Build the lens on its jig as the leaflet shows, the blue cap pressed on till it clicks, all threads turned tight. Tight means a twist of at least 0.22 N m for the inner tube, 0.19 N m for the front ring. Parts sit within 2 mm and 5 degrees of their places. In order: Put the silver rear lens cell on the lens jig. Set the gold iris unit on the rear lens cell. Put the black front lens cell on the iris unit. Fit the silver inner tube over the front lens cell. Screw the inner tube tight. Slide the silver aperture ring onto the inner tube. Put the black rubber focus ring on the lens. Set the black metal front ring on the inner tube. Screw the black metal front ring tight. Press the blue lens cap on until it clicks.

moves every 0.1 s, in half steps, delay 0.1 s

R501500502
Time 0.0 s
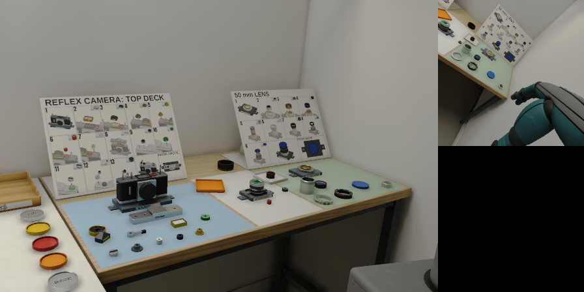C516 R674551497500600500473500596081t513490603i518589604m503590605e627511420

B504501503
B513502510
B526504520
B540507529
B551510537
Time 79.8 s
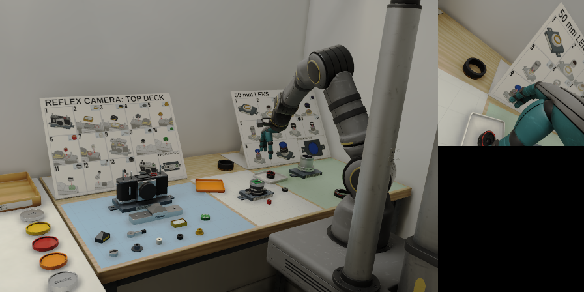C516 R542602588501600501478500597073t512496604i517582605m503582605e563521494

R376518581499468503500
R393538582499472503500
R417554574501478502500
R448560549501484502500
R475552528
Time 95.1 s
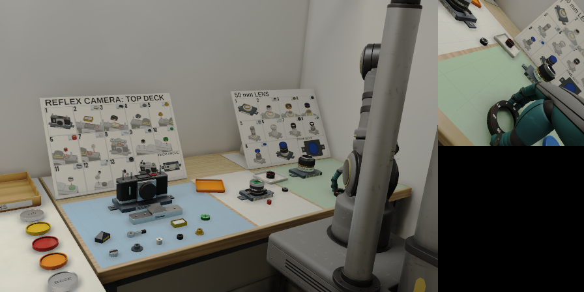C516 R606622557500600500443500582050t512510605i518572605m503572605e595516496

R494430513500484500500
R488408529500470500500i499483498m501492499
R474404557500454500500
R465416586500444500500
R452444611500436500500
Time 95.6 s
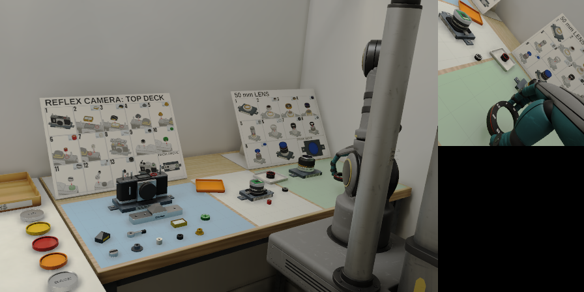C516 R604607562500600500431500572049t513509605i518571605m503571605e594514490

R446470627500432500500
R442490632500432500500
R444500632500436500500
R446504624501444502500
R452508611503454501500
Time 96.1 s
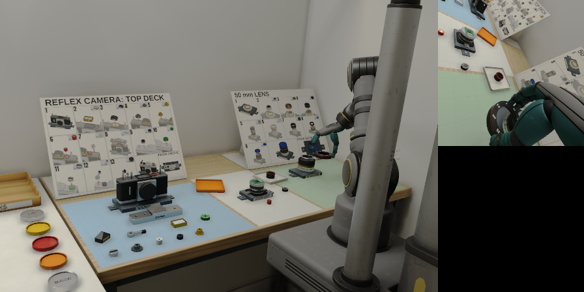C516 R592600592501600499403501525049t513509605i518571605m503571605e594533521

R463514580504470502500
R477518550503482501500
R491514523
R496508509
hold
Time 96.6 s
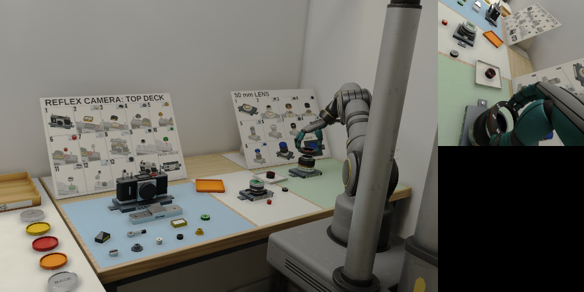C516 R586603605501600499400501506049t513509605i518571605m503571605e595549531

hold
hold
hold
R501502502
R501506502
R501510502
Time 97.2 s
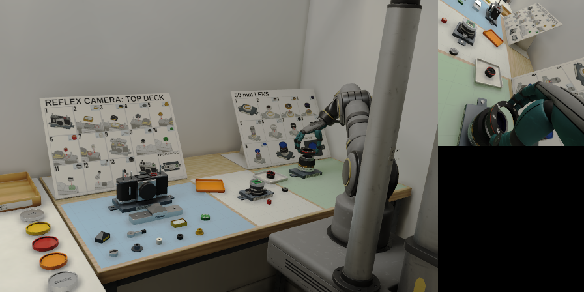C516 R586604606500600500400500506049t513509605i518571605m503571605e596550531

R501512502501500502500
R501512502
R500512500
R500512500
R500510500
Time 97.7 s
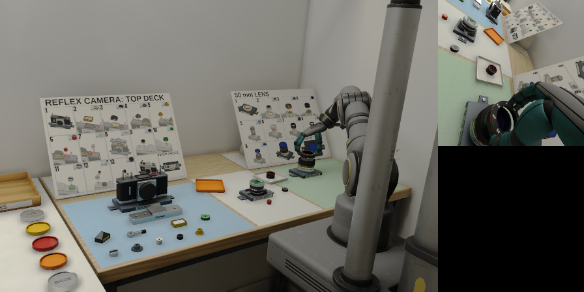C516 R586606606500600500400500506049t513509605i518571605m503571605e596550532

R500512500
R500510500
R500508500
hold
hold
R498500501500516500500t501527494i499481497m501491498e487480491
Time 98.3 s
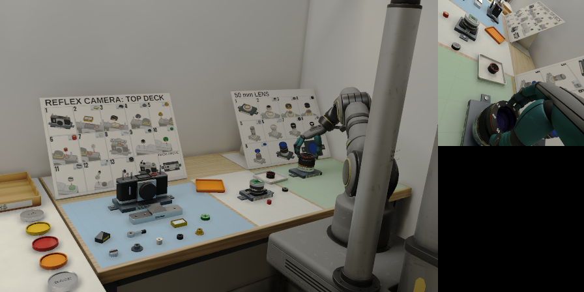C516 R586608606500600500400500506049t513509605i518571605m503571605e596551532

R498500501500536500500t501528493
R498500501500572500500
R498500501500600500500t501529494
R498500501499620498500
R498500501499628498500
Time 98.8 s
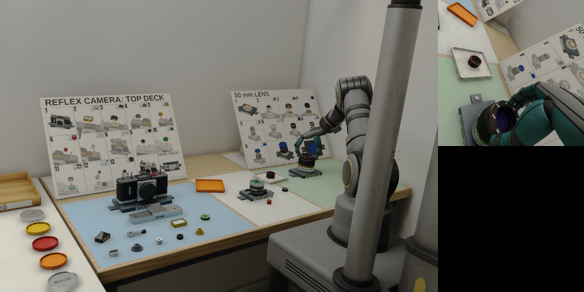C516 R586608606500600500413500550049t513509604i518570605m504570605e591539525

R500500500500630500500
R500500500500630500500e421462446
R500502500500628500500
R501504502499628498500
R501504502499628498500
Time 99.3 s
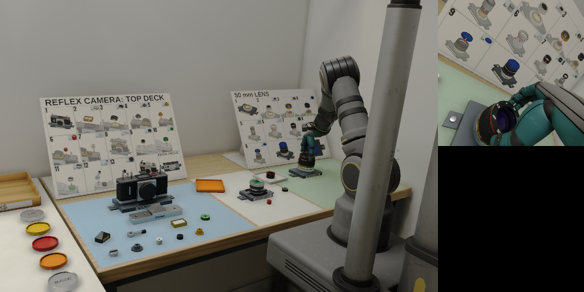C516 R585608606499600499494501600049t512509604i518571605m504570605e576527512

R502500503499628498500
R500498504501628497500e362642510
R499498503500628496500
R499500503500630496500
R501500502498628497500
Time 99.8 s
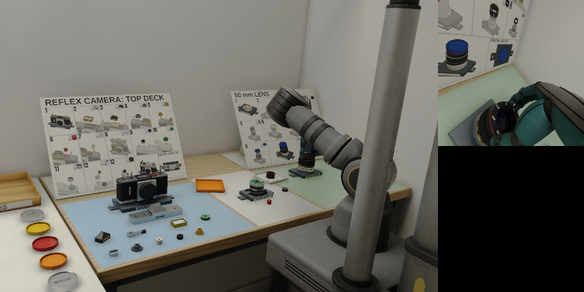C516 R585608606498600500580501560049t512508604i518570605m504570605e546549512

R503500501498618497500
R503500501498604497500t506530494i499482498
R502500499497588499500t504520497i499488499m500494499
R502500499497558499500t501505500i500497500m500498500
R502500499498520501500t500499500i500501500m500501500
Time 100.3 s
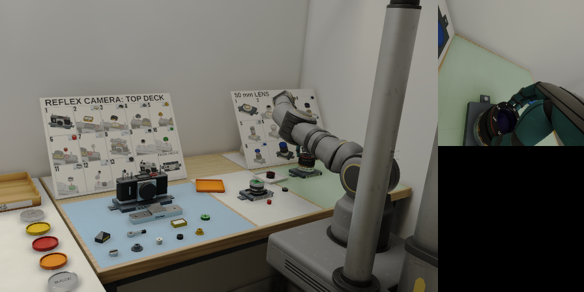C516 R585608606500600501598500482049t510509604i518570605m503571605e557565528

R500500500498472501500t500498500i500501500
R499500498500436500500t501499500i500502500m500502500e411476445
R499500498499412498500t501498500i500503500m500502500
R501500497501392497500t501493500i500506500m500507500
R501500497499378498500t502495500i500505500m500505500
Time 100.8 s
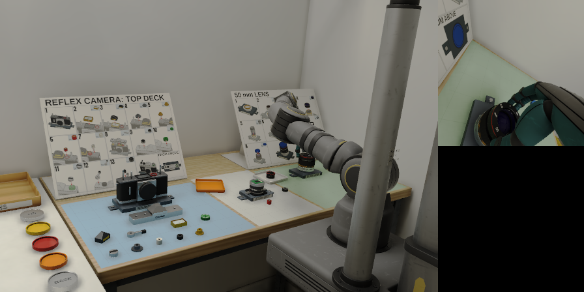C516 R586608607499600501597501524058t510504604i518574605m503574605e548560520

R501502497499368498500t502497500i500502500m500503500e485398431
R501502497499366498500t502501500m500499500
R501504497500366500500
R501504497500366500500
R500498500503364501500
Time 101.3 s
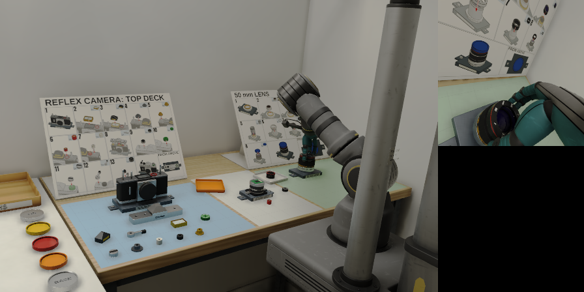C516 R586609606499600498541502591062t512502604i518577605m503576605e552540511

R498490504504364500500e661446519
R498484504506364501500e626490531
R498488504504364502500e592526548
R499492503502362503500e576552563
R499496503500364504500e564576575
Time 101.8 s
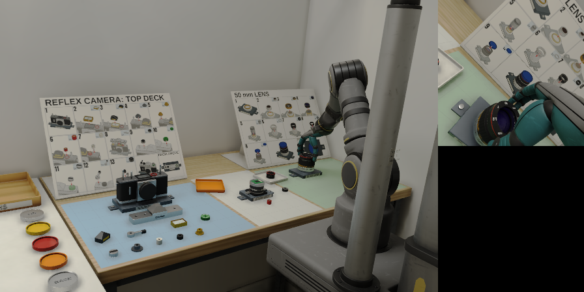C516 R585608606502600500434501575062t513502604i518576605m503576605e586531518

R501498502500366504500
R502500499499378503500t500504500i500496500m500497500
R503500498499416503500t500509500i500490500m500491500
R503500498498458501500t500512500i500488500m500488500
R502498499498486501500t500505500i500498500m500499500
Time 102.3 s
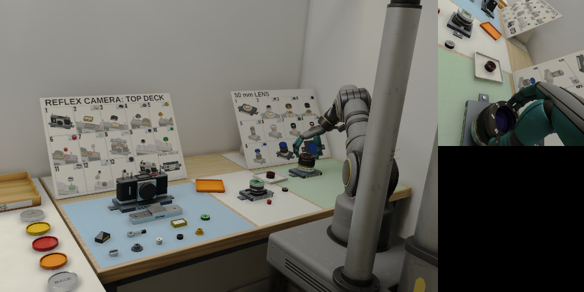C516 R585608606500600501400500509053t513506604i518571605m503571605e594548531

Rt500514499i500492500m500499500
R502500499t501525497i499486499m500496499
Rt501527496i499482498m500493499
Rt502528494i499479497m501489498
R498500501500504500500
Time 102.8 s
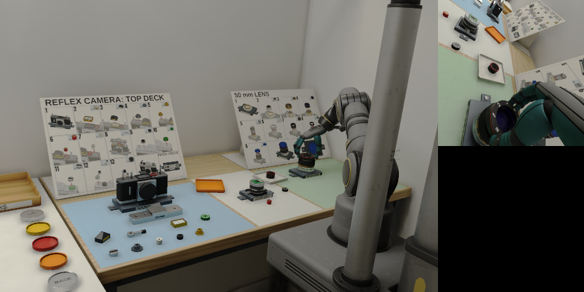C516 R586608606500600500400500506049t513509605i518571605m503570605e595551532

R497500499500516500500m501490498
R499500498500538500500
R499500498500572500500
R498498501500604500500
R498498501500622500500e448406429
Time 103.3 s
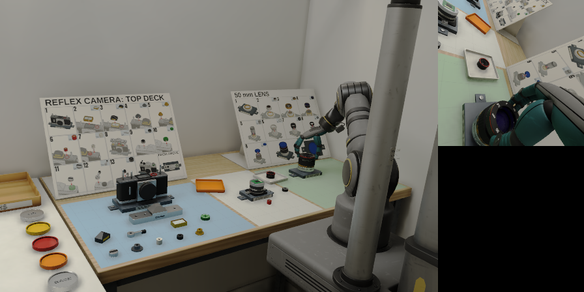C516 R585608606500600500406500534049t512508604i518570606m503569605e593543528

R500500500500628500500
R500500500500628500500
R499500498499628498500
R500502500497628499500
R500504500499628498500e355532473
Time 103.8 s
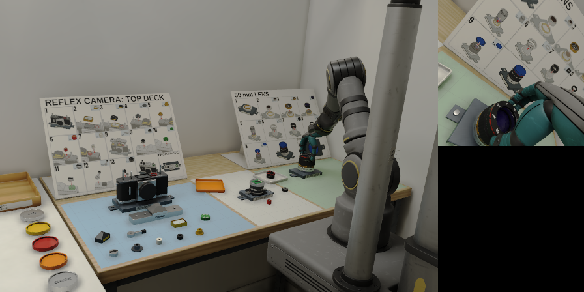C516 R585608606500600499476501597049t512509604i518570605m503569605e581527514

R500504500499628498500
R498500501500628496500
R498498504500630496500
R498498504500630496500
R498498504500630496500
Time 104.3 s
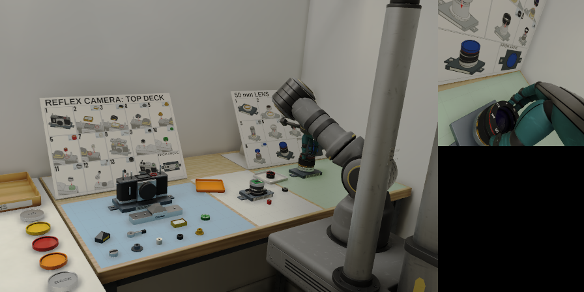C516 R586608606498600500568501573049t513508604i518570605m503569605e549543511

R499500503498626497500
R498500501499616498500
R500500500499606498500
R500500500497584499500t503516498i500490499m500495499
R500500500497554499500t501501500i500499500m500499500
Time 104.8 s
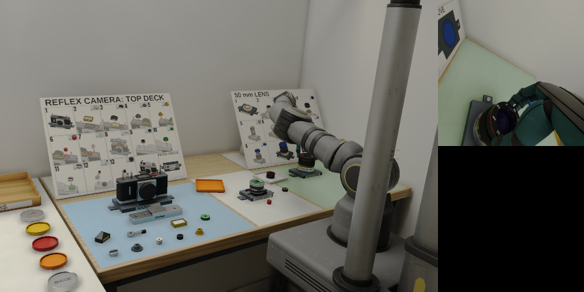C516 R585608606500600501599500486049t510508604i518570605m503570605e558565528

R500500500497510499500t501499500i500501500m500501500
R498500501498464501500t501498500i500501500m500501500e449492468
R497500499498432501500t501499500i500502500m500502500
R499498498500408500500t500498500i500503500m500502500
R501498497501388497500t501494500i500507500m501507500
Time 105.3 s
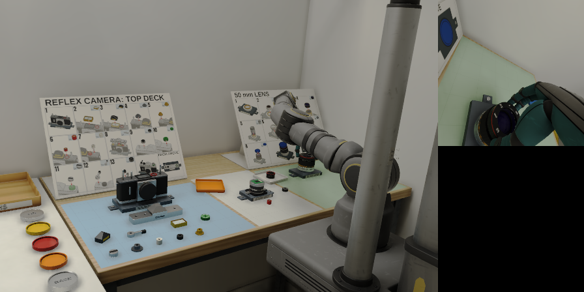C516 R585608606499600500600501510055t510505604i518573605m503572605e551563523

R501500497501374497500t502496500i500506500m501506500
R501502497501368497500i500502500m501503500
R501504497500366500500t502500500m500499500
R501504497500364500500t501501500
R499502498500364500500e657376497
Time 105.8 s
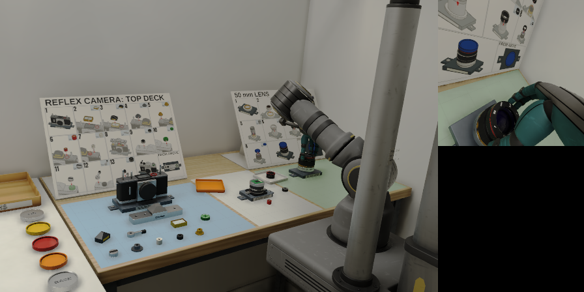C516 R586609606499600498546502589063t512502604i518577606m504576605e554538511

R497496502502364499500
R496490505504364500500
R499486506506364501500
R499488506505364504500
R499492503502364503500
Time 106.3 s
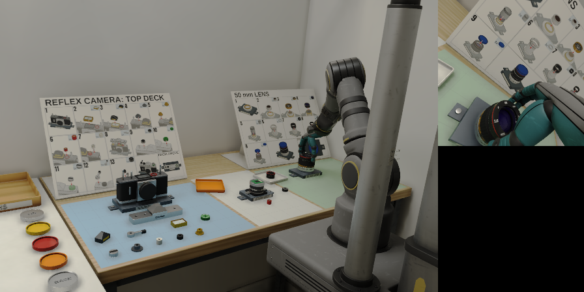C516 R585609605502600499457502590062t513502604i518577606m503576605e580527514

R501496502500364504500e557582575
R503498501499366503500
R503500501499384503500t500506500i500496500m500496500
R503500498499424503500t500512500i500491500m500490500
R502500496499464503500t500512500i500489500m500488500
